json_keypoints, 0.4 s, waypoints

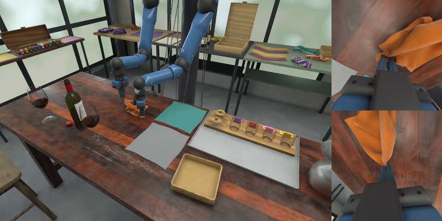R 537 -112 82, 0 0 -100, 100 0 0, 2. L 541 62 14, -4 -5 -100, -75 -66 6, 10. Base. Camera 1207 756 724, -64 -49 -59, -60 80 -1
{"right": {"points": [537.4, -112.2, 202.2, 526.1, -112.2, 82.2, 548.2, -112.2, 82.2]}, "left": {"points": [545.8, 67.0, 134.0, 529.4, 51.6, 15.2, 552.1, 71.4, 13.3]}, "base": [0.0, 0.0, 0.000]}

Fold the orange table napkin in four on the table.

{"right": {"points": [539.7, -111.1, 202.0, 527.8, -111.2, 82.0, 551.1, -111.1, 81.9]}, "left": {"points": [546.2, 67.0, 130.5, 530.2, 53.0, 11.7, 549.6, 69.9, 9.9]}}
